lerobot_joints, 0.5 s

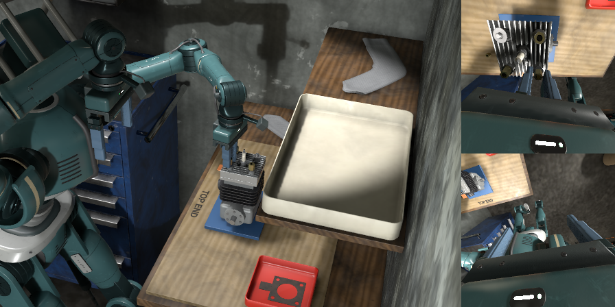R joints 164 32 -117 89 -31 110 -128, 311 -166 527, 0 0 -100, 0 -100 0, 110. L joints 98 51 -87 107 -83 97 -135, 441 223 221, 1 0 -100, -19 -98 0, 22. Torso joints 421. Base. Camera 799 -1071 1240, -21 77 -60, 96 29 3
{"right_j1.pos": 163.9, "right_j2.pos": 32.0, "right_j3.pos": -117.1, "right_j4.pos": 88.8, "right_j5.pos": -30.7, "right_j6.pos": 110.1, "right_j7.pos": -127.7, "right_grip.pos": 100, "left_j1.pos": 97.9, "left_j2.pos": 51.3, "left_j3.pos": -86.7, "left_j4.pos": 106.6, "left_j5.pos": -82.7, "left_j6.pos": 97.3, "left_j7.pos": -135.3, "left_grip.pos": 20, "t1.pos": 421.4, "forward.pos": 0.0, "left.pos": 0.0, "turn_left.pos": 0.0}

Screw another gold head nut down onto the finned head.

{"right_j1.pos": 163.9, "right_j2.pos": 31.9, "right_j3.pos": -117.1, "right_j4.pos": 88.5, "right_j5.pos": -30.7, "right_j6.pos": 110.3, "right_j7.pos": -127.7, "right_grip.pos": 100, "left_j1.pos": 100.0, "left_j2.pos": 51.3, "left_j3.pos": -89.0, "left_j4.pos": 106.3, "left_j5.pos": -81.4, "left_j6.pos": 96.4, "left_j7.pos": -72.0, "left_grip.pos": 20, "t1.pos": 420.3, "forward.pos": 0.0, "left.pos": -0.2, "turn_left.pos": 0.0}
